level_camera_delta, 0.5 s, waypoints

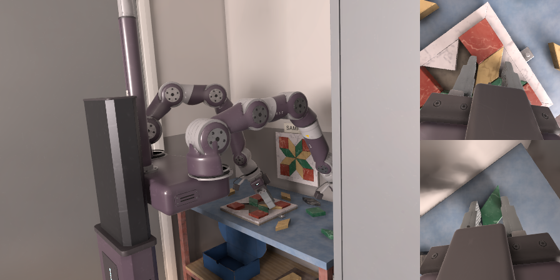R 512 495 1167, 52 84 11, 21 0 -98, 37. L 212 490 1269, 47 88 -7, -13 0 -99, 45. Base. Camera 527, -1 16 99, 100 8 0

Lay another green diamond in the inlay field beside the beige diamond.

R449454525500490500490 L527477540499528497511 B500500500
